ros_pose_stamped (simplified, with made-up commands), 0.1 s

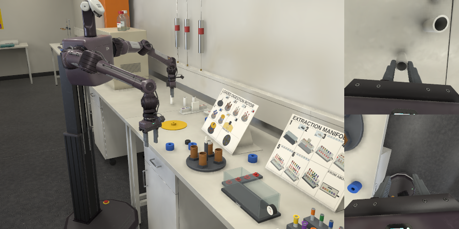R 556 -302 142, 0 0 -100, -37 -93 0, 53. L 258 768 77, 0 0 -100, 50 -87 0, 28. Base. Camera 1222 -1708 810, -35 88 -32, 93 36 -2
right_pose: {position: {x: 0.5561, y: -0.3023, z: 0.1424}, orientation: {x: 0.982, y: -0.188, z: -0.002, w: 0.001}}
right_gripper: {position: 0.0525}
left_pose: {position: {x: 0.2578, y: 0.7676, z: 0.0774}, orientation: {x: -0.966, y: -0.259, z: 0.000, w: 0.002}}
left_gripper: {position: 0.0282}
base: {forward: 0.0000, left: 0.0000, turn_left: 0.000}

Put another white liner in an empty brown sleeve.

right_pose: {position: {x: 0.5557, y: -0.3026, z: 0.1426}, orientation: {x: 0.982, y: -0.188, z: -0.002, w: 0.001}}
left_pose: {position: {x: 0.2646, y: 0.7435, z: 0.0958}, orientation: {x: -0.966, y: -0.258, z: -0.001, w: 0.002}}
left_gripper: {position: 0.0000}
